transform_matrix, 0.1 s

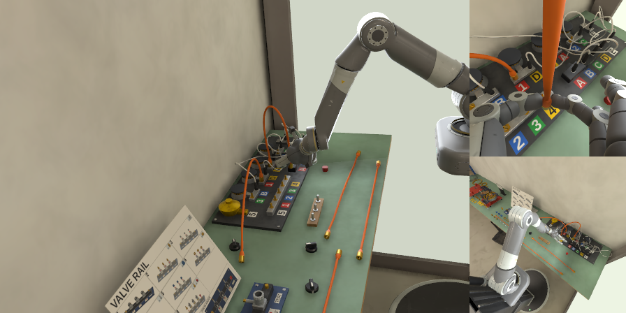R 690 -53 119, 51 -54 -67, -72 -69 1, 9, tips 0 -19 158, 30 95 176, 0 13 160, -30 95 176. Base. Camera 272 1548 1019, 33 -82 -46, -94 -32 -12
matrix: 0.466 -0.721 0.514 0.690 -0.476 -0.693 -0.541 -0.053 0.746 0.008 -0.666 0.119; gripper: 0.009; thumb: 0.000 -0.019 0.158; index: 0.030 0.095 0.176; middle: 0.000 0.013 0.160; ring: -0.030 0.095 0.176
base: 0.000 0.000 0.000

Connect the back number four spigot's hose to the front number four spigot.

matrix: 0.456 -0.730 0.510 0.709 -0.465 -0.684 -0.563 -0.061 0.759 0.020 -0.651 0.102; gripper: 0.000; thumb: 0.000 0.006 0.140; middle: 0.000 -0.025 0.128; ring: -0.030 0.094 0.177
